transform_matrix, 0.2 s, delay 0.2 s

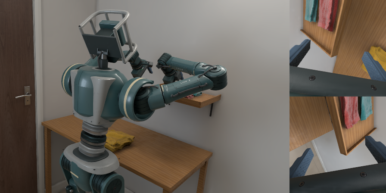R 449 -134 499, 71 4 -70, 70 3 71, 110. L 444 88 500, 72 4 -69, -69 -3 -72, 110. Base. Camera -679 -835 754, 75 62 -24, 65 -76 8
right matrix: -0.050 0.701 0.711 0.449 0.999 0.032 0.039 -0.134 0.005 0.712 -0.702 0.499; gripper: 0.110
left matrix: 0.053 -0.693 0.719 0.444 -0.999 -0.031 0.044 0.088 -0.008 -0.720 -0.693 0.500; gripper: 0.110
base: 0.000 0.000 0.000

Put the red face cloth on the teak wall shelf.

right matrix: -0.049 0.704 0.709 0.442 0.999 0.032 0.038 -0.137 0.005 0.710 -0.705 0.496
left matrix: 0.055 -0.695 0.717 0.437 -0.998 -0.032 0.045 0.090 -0.009 -0.718 -0.696 0.497
